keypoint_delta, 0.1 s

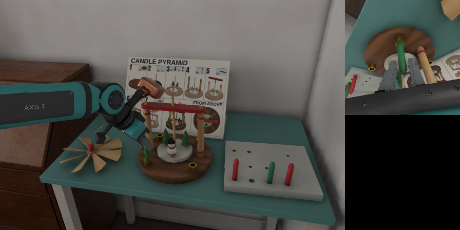R -102 484 706, 37 87 33, -67 0 74, 26. Camera 1394, -2 48 88, 100 4 0

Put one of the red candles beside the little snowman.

R496480494499499500499499500
